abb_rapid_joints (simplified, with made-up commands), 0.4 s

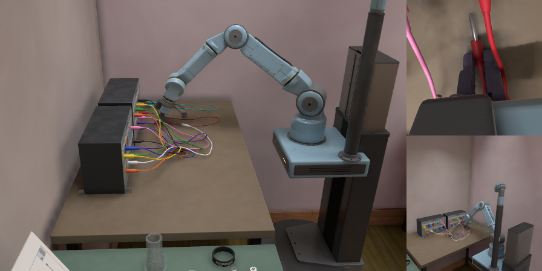R joints 23 50 16 89 -24 22 -5, 703 -129 16, 42 0 -91, 0 -100 0, 12. Torso joints 511. Base. Camera 613 1572 748, -6 -90 -43, -100 6 1
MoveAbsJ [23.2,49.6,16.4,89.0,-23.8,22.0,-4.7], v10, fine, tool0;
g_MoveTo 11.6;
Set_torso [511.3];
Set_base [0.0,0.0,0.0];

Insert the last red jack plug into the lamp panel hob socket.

MoveAbsJ [24.5,47.6,17.5,89.4,-23.8,24.2,-6.2], v40, fine, tool0;
g_MoveTo 0.0;
Set_base [0.0,0.2,0.0];
